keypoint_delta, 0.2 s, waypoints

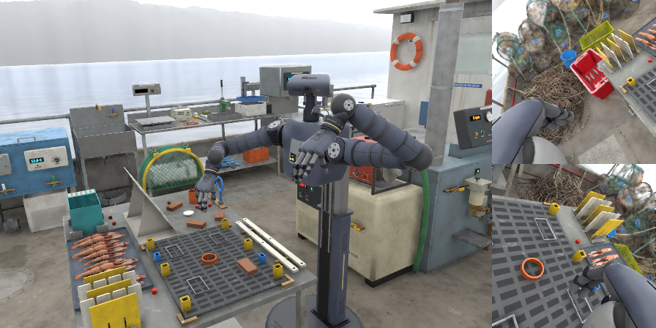R -186 633 1465, -1 100 0, -43 0 -90, 67, tips 15 6 125, 23 88 125, 6 88 125, -10 40 66, -21 39 60. L 183 351 1023, 0 100 0, 87 0 50, 96, tips 15 12 123, 21 -106 124, 4 -106 125, -13 -107 122, -28 -104 102. Base. Camera 829, -1 29 96, 100 3 0

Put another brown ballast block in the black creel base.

R473500545509500489490500510t500500500i500500499m500500500l500500500 L500500500500500500500500500 B500500500
